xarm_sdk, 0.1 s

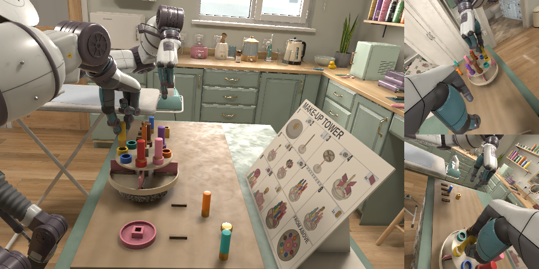R 554 -53 1038, 0 5 -100, 30 95 5, 4, tips 21 42 153, 24 76 155, 9 55 79. L 567 227 1060, 0 1 -100, -40 92 1, 19, tips 21 -30 153, 22 -86 155, 8 -55 93. Camera 907 -739 1343, -19 90 -39, 97 23 7
right.set_servo_cartesian([554.2, -53.0, 1037.7, 177.4, -0.9, 162.4])
right.set_gripper_position(26)
right.move_thumb(21.2, 41.5, 152.9)
right.move_index(23.9, 75.8, 154.6)
right.move_middle(9.1, 55.2, 78.8)
left.set_servo_cartesian([566.7, 227.3, 1059.9, 179.6, -0.1, -156.7])
left.set_gripper_position(139)
left.move_thumb(21.5, -30.4, 153.1)
left.move_index(22.4, -85.8, 154.7)
left.move_middle(8.3, -54.5, 92.7)

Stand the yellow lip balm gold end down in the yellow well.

right.set_servo_cartesian([554.0, -52.1, 1034.6, 177.4, -0.9, 162.3])
right.set_gripper_position(0)
right.move_thumb(23.0, 51.8, 149.9)
right.move_index(25.4, 65.8, 151.7)
right.move_middle(9.1, 55.3, 78.7)
left.set_servo_cartesian([566.6, 227.2, 1060.0, 179.6, -0.1, -156.7])
left.move_thumb(21.6, -30.2, 153.1)
left.move_index(22.1, -85.5, 154.6)
left.move_middle(8.3, -54.7, 92.8)
